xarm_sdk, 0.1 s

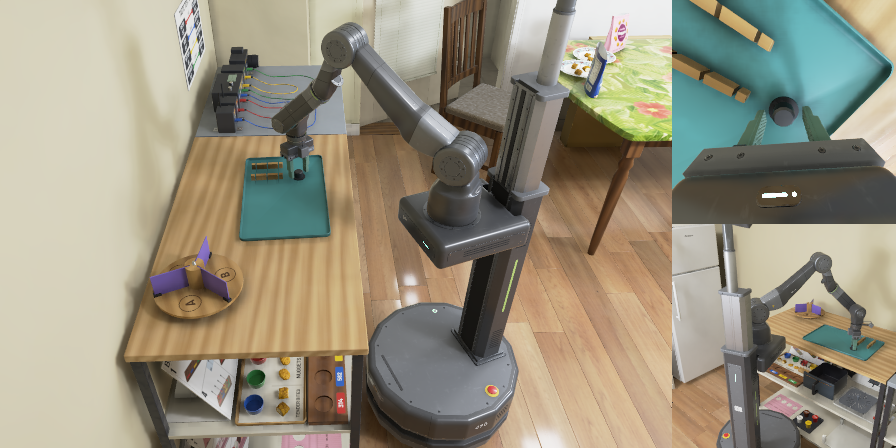R 365 -501 28, 0 1 -100, -95 -32 0, 52. Base. Camera 834 1045 1089, -29 -72 -63, -93 37 0
arm.set_servo_cartesian([365.1, -500.6, 27.8, 180.0, 0.5, -71.1])
arm.set_gripper_position(402)
base.move(0.0, 0.0, 0.0)

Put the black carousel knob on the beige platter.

arm.set_servo_cartesian([365.8, -500.5, 23.5, 180.0, 0.4, -71.0])
